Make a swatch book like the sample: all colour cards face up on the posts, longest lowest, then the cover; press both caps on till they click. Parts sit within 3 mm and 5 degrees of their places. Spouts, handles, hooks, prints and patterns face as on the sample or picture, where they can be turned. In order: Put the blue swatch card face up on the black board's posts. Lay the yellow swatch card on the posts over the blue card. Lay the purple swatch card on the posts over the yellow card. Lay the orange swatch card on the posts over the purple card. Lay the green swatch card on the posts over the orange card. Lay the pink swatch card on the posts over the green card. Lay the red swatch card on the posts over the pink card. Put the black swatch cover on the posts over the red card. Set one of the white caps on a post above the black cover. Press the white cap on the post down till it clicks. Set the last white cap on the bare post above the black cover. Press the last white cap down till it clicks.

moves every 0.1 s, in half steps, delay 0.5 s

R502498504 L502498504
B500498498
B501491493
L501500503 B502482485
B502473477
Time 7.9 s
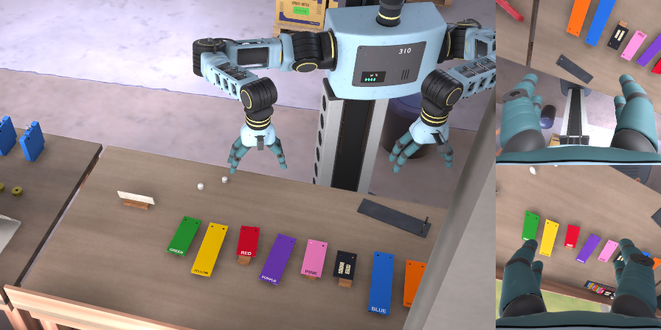C545 R510772519500600500599500511112t519434631i519566631m481566631r481434631e479738586 L609758506500600500401500489112t519566631i519434631m481434631r481566631e668716555

B502465469
B503457463
B503451458
B503446454
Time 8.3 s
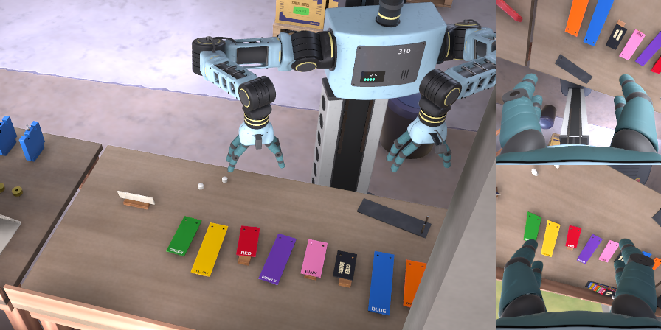C545 R506771521500600500600500509112t519434631i519566631m481566631r481434631e475738588 L605758506500600500400500490112t519566631i519434631m481434631r481566631e663716553

B503442450
B504438447
B503437445
B503437445
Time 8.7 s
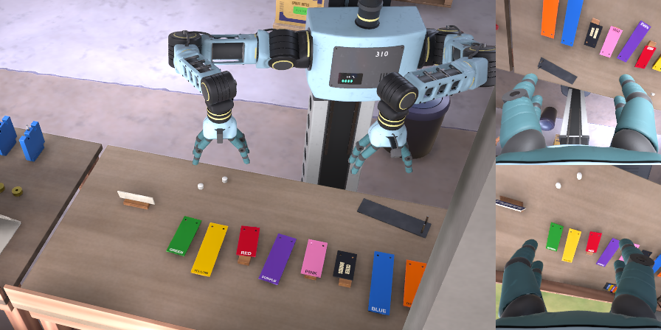C545 R479772528500600500600500499112t519434631i519566631m481566631r481434631e456738598 L575758503500600500400500501112t519566631i519434631m481434631r481566631e639717544

B503438447
R505496503 B504441450
B503445453
B503450457
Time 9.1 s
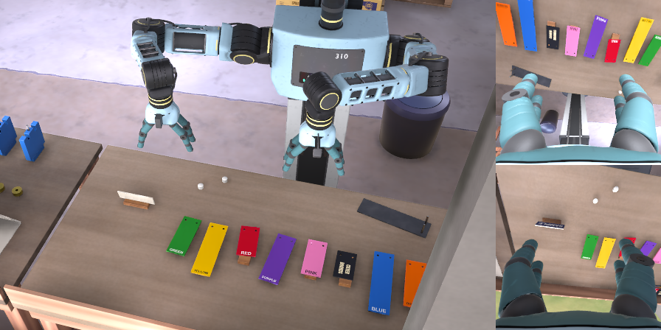C545 R440772544500600500599500485112t519434631i519566631m481566631r481434631e428738617 L532758505500600500401500515112t519566631i519434631m481434631r481566631e601716536

B503456462
B503464469
B502472476
B501481483
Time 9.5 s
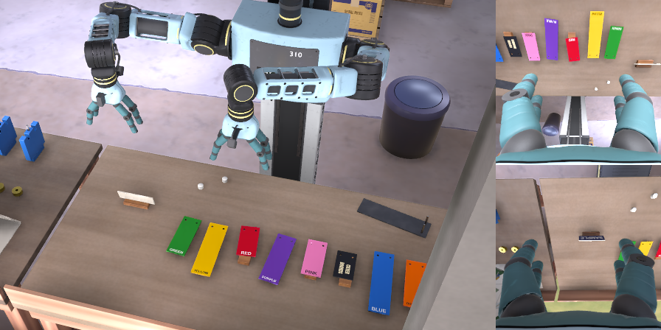C545 R405772565500600500595500470112t519434631i519566631m481566631r481434631e404738639 L491758513501600500405500530112t519566631i519434631m481434631r481566631e564716534

B501490491
hold
hold
hold
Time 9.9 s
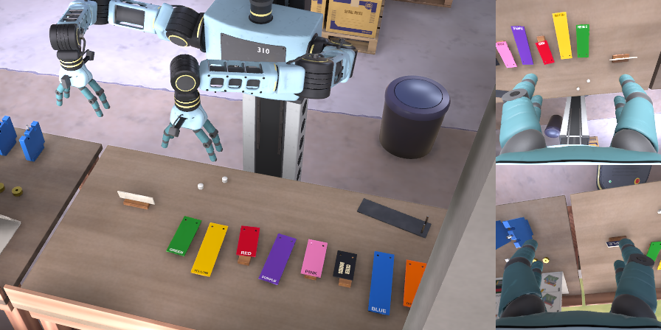C545 R385772581501600500592499461112t519434631i519566631m481566631r481434631e391738655 L465758522501600500408501538112t519566631i519434631m481434631r481566631e540716535

hold
hold
hold
hold
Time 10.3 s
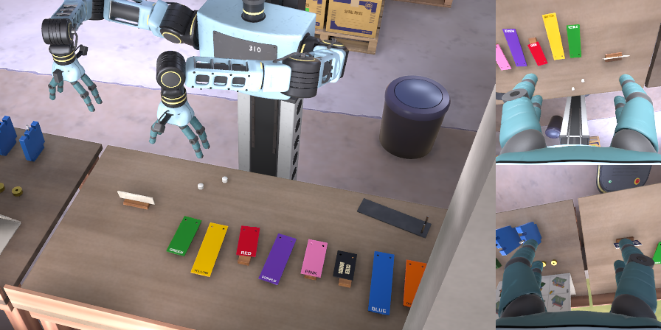C545 R382772584500600500592500460112t519434631i519566631m481566631r481434631e389738657 L462758523500600500408500540112t519566631i519434631m481434631r481566631e537717536

hold
L516504496500492500500t500499500i500501500m500501500r500499500
L530512493500480500500
L557524483500460500500t500494502i500509503m500509503r500491503
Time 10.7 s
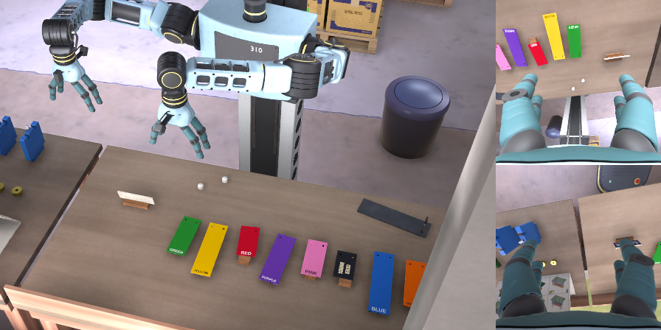C545 R382772584500600500592500460112t519434631i519566631m481566631r481434631e389738657 L461758523500600500408500540112t519566631i519434631m481434631r481566631e536717536

L582534473500444500500t500497500i500503500m500503500r500496500
L606544464500428500500t500493502i500511503m500511503r500489503
L621552459500418500500t500498499i500501499m500501499r500499499
L628554459500412500500t500497501i500505501m500505501r500495501
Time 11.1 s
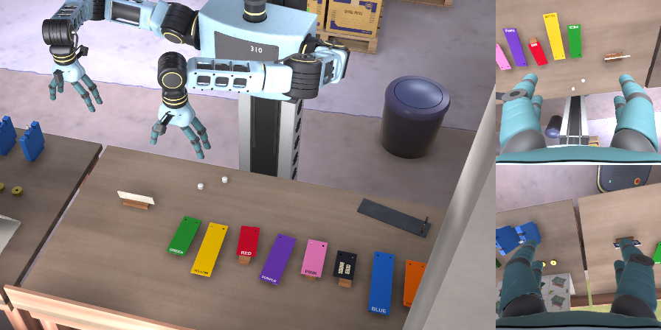C545 R382772584500600500592500460112t519434631i519566631m481566631r481434631e389738657 L463759523500600500407500537112t519565631i519435631m481435631r481565631e537717535

L628556459500410500500t500490502i500516502m500516502r500484502
L628556459501408498500t500500499i500499500m500499500r500501500e614516497
L628556459501408498500t500494500i500509501m500509501r500491501e610518504
L629556457501408498500t500503498i500494497m500494497r500506497e606520511
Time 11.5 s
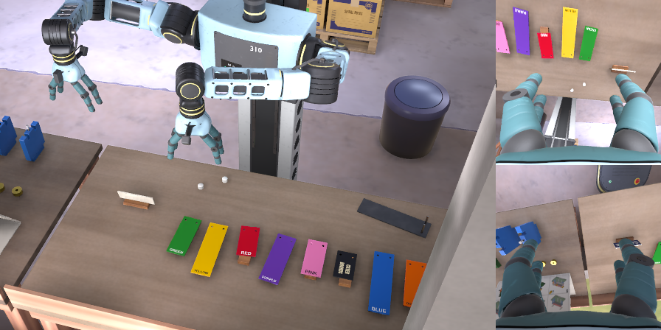C545 R382772584500600500592500460112t519434631i519566631m481566631r481434631e389738657 L476765517500600500400500504101t519559632i519442633m481442633r481557633e552718530

L629556457500410500500t500499500i500501499m500501499r500499499e603524516
L629556457500410500500t500490501i500515500m500515500r500485500
L629556457500410500500t500498499i500500498m500500498r500500498
L629556457501410498500t500499499
